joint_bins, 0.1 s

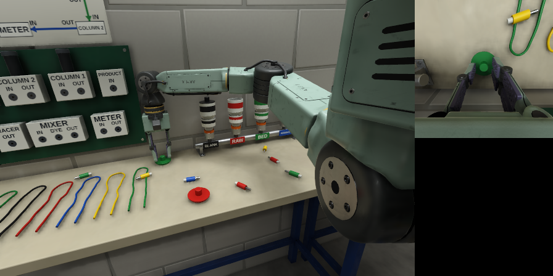R joints 19 103 -90 84 -77 92 -114, 752 233 35, 0 0 -100, 2 100 0, 34. Torso joints 613. Base. Camera 109 229 316, 91 -24 -35, -28 -96 -7

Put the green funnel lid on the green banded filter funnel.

128 128 128 128 128 128 128 72 128 128 128 128
